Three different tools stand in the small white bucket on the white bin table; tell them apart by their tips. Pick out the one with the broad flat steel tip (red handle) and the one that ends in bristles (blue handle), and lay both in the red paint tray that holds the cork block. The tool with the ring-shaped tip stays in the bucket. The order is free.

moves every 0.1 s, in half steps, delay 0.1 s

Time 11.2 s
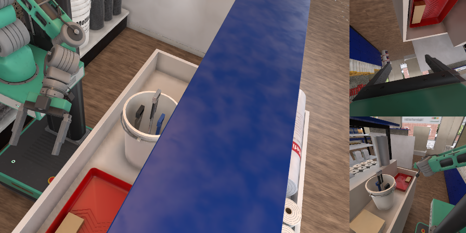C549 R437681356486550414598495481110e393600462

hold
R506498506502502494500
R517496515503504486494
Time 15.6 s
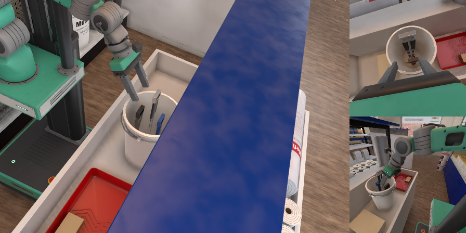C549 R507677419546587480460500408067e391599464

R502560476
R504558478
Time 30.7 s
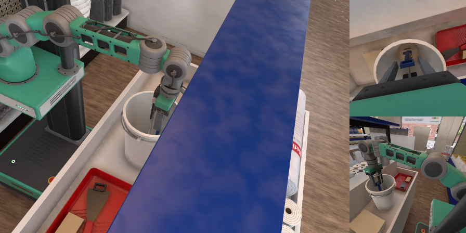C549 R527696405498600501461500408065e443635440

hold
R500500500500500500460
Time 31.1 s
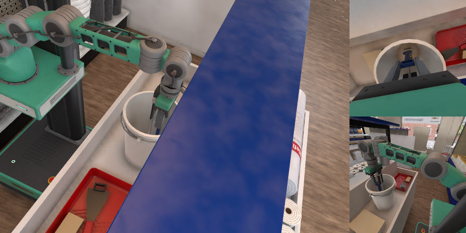C549 R527695405498600501461500408044e443635440

R500500500500500500490
R498500500500500500490
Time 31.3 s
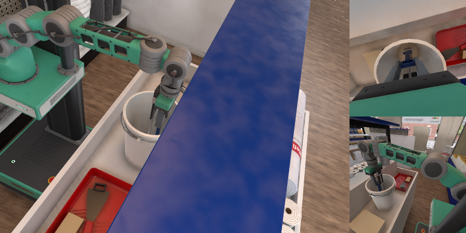C549 R528695405498600501461500408044e443635440

R498500500500500500490
hold
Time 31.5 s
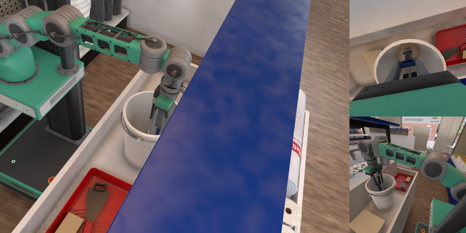C549 R527695405498600501461500408044e443635440

hold
hold
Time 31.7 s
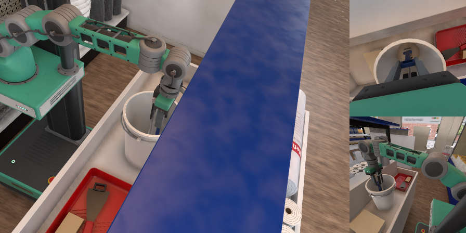C549 R527695405499600501461500408044e443635440

hold
hold
R500478500498500498500
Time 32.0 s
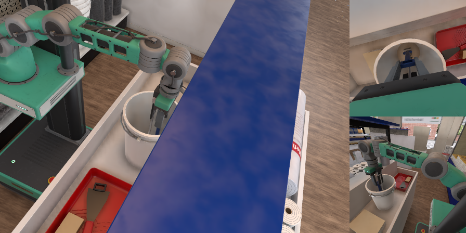C549 R527695405499600501461500408044e443635440

R500450500498500496500e493478512
R500412502495500488500e474448522
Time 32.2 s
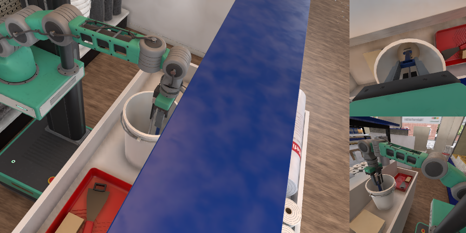C549 R527693405499600500461500408044e443635440

R495392508493500483500e462432525
R492376505491500481500e454438523
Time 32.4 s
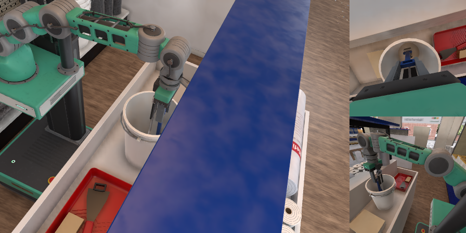C549 R527685406504600498461500408044e441630442

R486376505491500481500e456444521
R483376507491500481500e454450521
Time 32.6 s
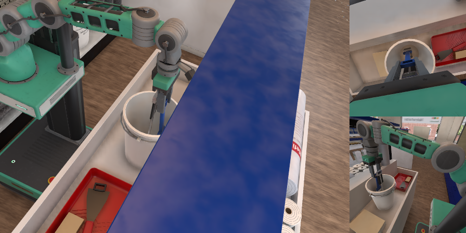C549 R526673406510599496461500408044e436623444

R479378508491500483500e452452522
R471382510491500481500
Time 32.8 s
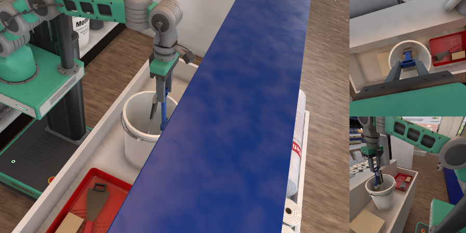C549 R525661407516598493461500408044e432618446

R467382510492500479500
R459382507490500477500
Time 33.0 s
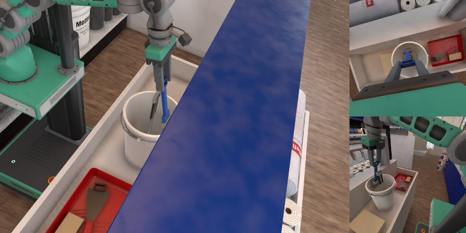C549 R522650408523597490461500408044e427613448

R456388499488498477500
R449402484481494481500
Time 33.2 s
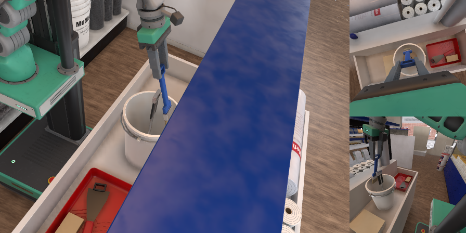C549 R518638408530594487461500408044e420608451

R440422469475486486500
R439454453470480496500
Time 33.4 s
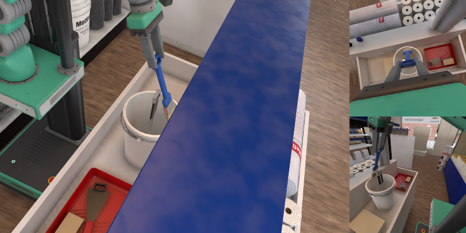C549 R513629407537591482464497407044e412603454

R440484441467476506500
R445508436469476514500
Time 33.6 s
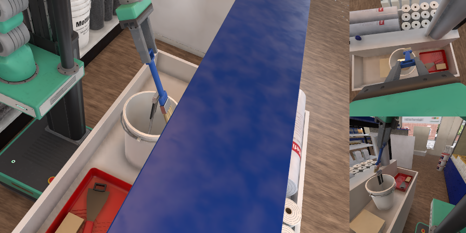C549 R508624402540588476471488405044e406601457

R449518436469474518500
R452524440470474520500
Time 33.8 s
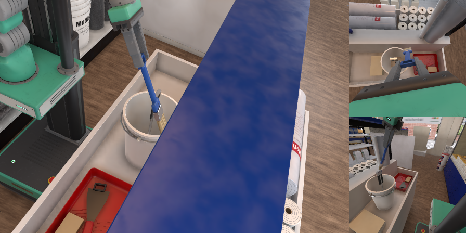C549 R503625396539587470480477405044e403600458

R456528441470474520500
R462532443472474520500
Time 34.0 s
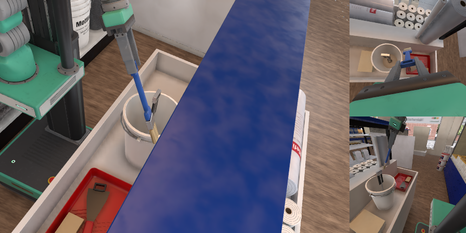C549 R498627390536586465490467406044e402599459

R468534445474474522500
R472536450476474524500
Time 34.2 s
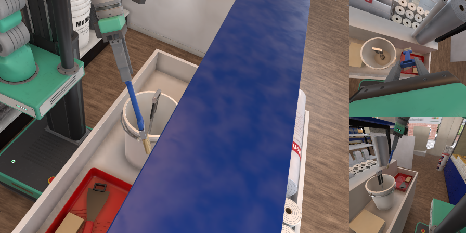C549 R495630385534585460501458409044e400598459

R476538452476472524500
R477542454476472524500
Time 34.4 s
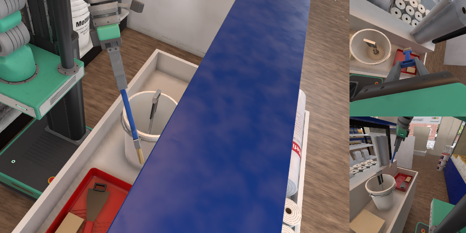C549 R492634380531585456512451414044e400598459

R479542456478474524500
R485544457480474525500
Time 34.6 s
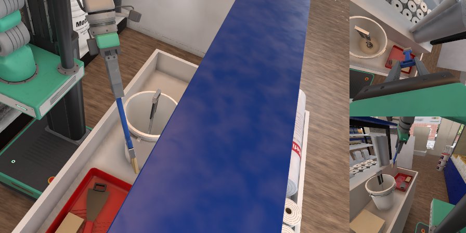C549 R490638375528583453524446419044e399598459

R487544459480472525500
R489546459480472527500
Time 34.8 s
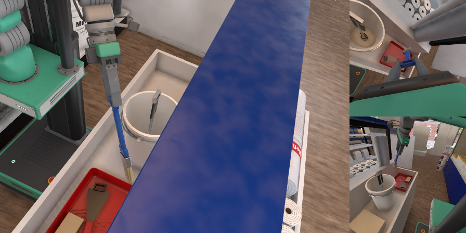C549 R489642371526582450536443426044e399599458

R489546461482474527500
R493550461482474527500
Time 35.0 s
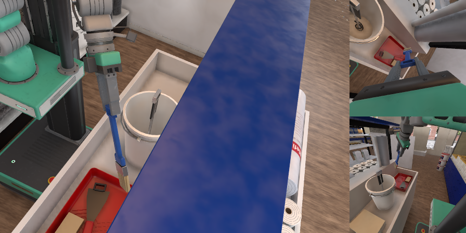C549 R488646367524581446548442434044e400599458

R493552461484474527500
R493550463484472529500
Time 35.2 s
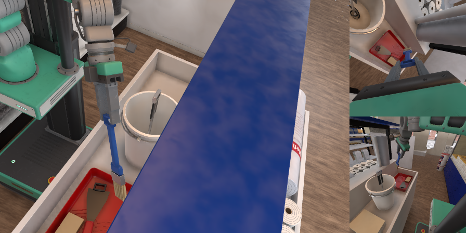C549 R487652363521580444559444442044e401599456

R495548463484472529500
R497552466484474529500
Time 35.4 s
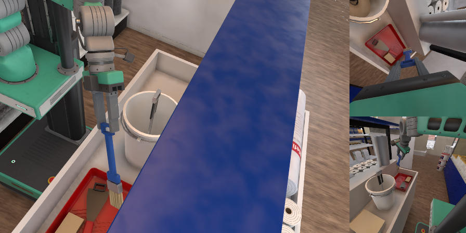C549 R487656360519579442569447450044e403600455

R497554466484474529500
R499554466486474529500
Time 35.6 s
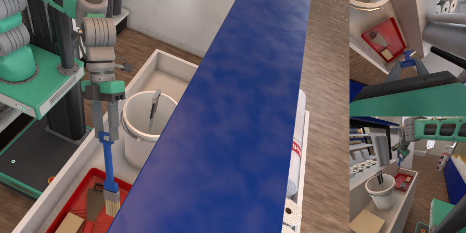C549 R486661356516578439578452460044e404601454

R499554466488474531500
R498554468488474531500
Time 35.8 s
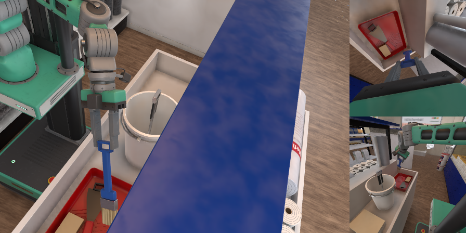C549 R486667353514576437586459469044e407602452

R500554468488474531500
R498554468488474531500
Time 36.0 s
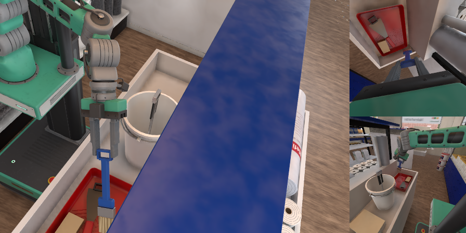C549 R486672350511575435592467478044e410604450

R499554466488476531500
R499554466488476531500
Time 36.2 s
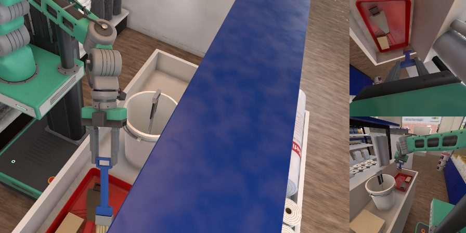C549 R486677346509574433596477488044e412606449

R501554466490476531500
R500546472490478527500
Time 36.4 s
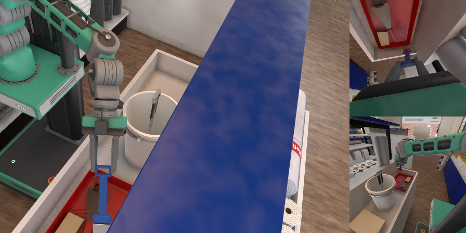C549 R486683343507572431599487496044e415608446

R500536478492484523500
R499520488495490514500
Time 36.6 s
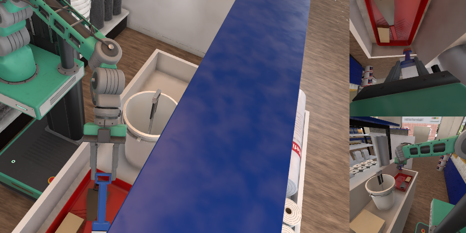C549 R486687340506570429600496504044e418610444

hold
hold
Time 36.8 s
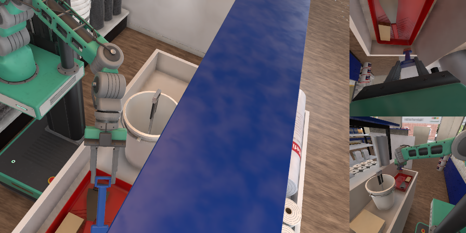C549 R486689339504570428600500507044e420611443

hold
hold
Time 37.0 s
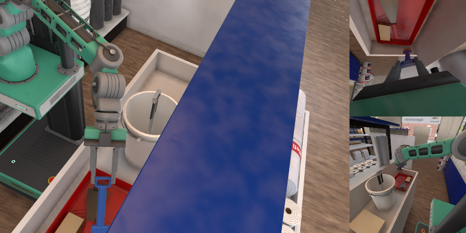C549 R486689339505570428600500507044e420611443

R500528500
R500558502
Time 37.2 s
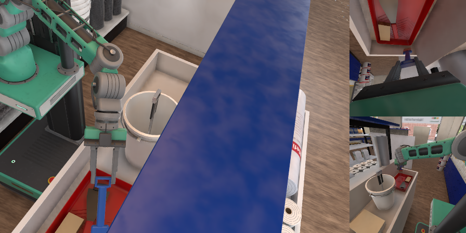C549 R486689339505570428600500507044e420611443

R500584502
R502586504
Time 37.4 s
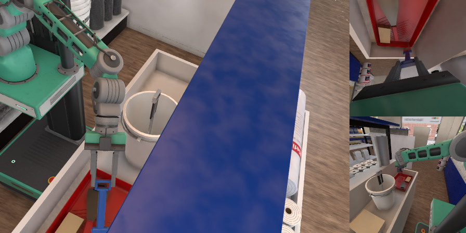C549 R486696339504570428600500506044e421613442

R503580510504502498500
R507572517512504499500
